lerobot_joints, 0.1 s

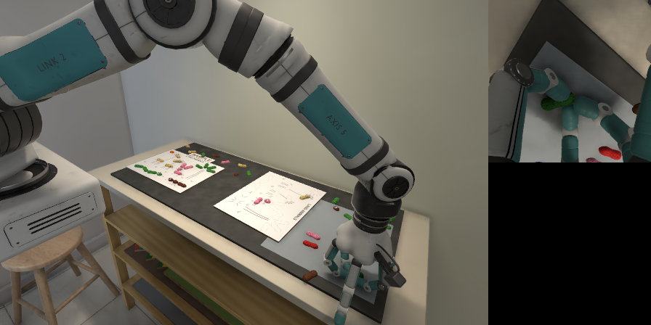R joints 54 57 75 0 49 -129, 440 -524 8, 0 0 -100, 26 97 0, 11, tips 0 -14 133, 107 -34 135, 7 10 131, -8 12 133, -108 -35 133. Torso joints 669. Base. Camera -5 -543 453, 74 52 -43, 58 -81 3
{"j1.pos": 54.0, "j2.pos": 56.6, "j3.pos": 74.7, "j4.pos": -0.3, "j5.pos": 48.8, "j6.pos": -128.9, "grip.pos": 7, "thumb_x.pos": 0.0, "thumb_y.pos": -13.7, "thumb_z.pos": 132.9, "index_x.pos": 106.6, "index_y.pos": -34.5, "index_z.pos": 134.6, "middle_x.pos": 7.0, "middle_y.pos": 9.9, "middle_z.pos": 131.4, "ring_x.pos": -8.3, "ring_y.pos": 12.2, "ring_z.pos": 132.8, "little_x.pos": -107.7, "little_y.pos": -35.0, "little_z.pos": 133.3, "t1.pos": 669.0, "forward.pos": 0.0, "left.pos": 0.0, "turn_left.pos": 0.0}

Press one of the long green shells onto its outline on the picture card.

{"j1.pos": 54.0, "j2.pos": 56.6, "j3.pos": 74.6, "j4.pos": -0.3, "j5.pos": 48.8, "j6.pos": -128.9, "grip.pos": 5, "thumb_x.pos": 0.0, "thumb_y.pos": -12.0, "thumb_z.pos": 131.9, "index_x.pos": 103.6, "index_y.pos": -33.5, "index_z.pos": 136.6, "middle_x.pos": 7.0, "middle_y.pos": 10.2, "middle_z.pos": 131.5, "ring_x.pos": -7.5, "ring_y.pos": 10.1, "ring_z.pos": 131.7, "little_x.pos": -104.1, "little_y.pos": -34.1, "little_z.pos": 135.9, "t1.pos": 669.0, "forward.pos": 0.0, "left.pos": -0.1, "turn_left.pos": 0.0}
